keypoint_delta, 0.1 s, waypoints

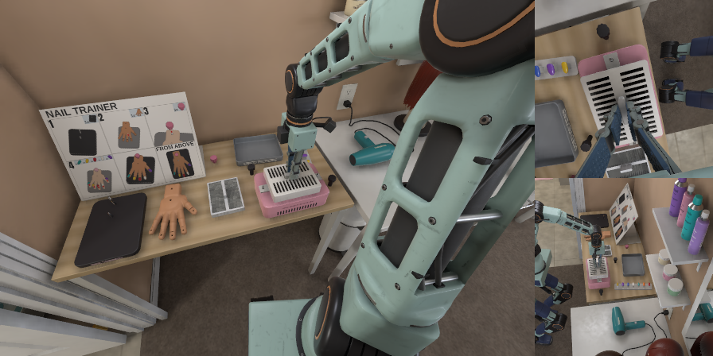R 78 476 450, 0 100 -1, 28 -1 -96, 12. Base. Camera 599, 0 75 66, 100 0 0

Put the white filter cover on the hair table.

R503478500502500489496500512 B500500500
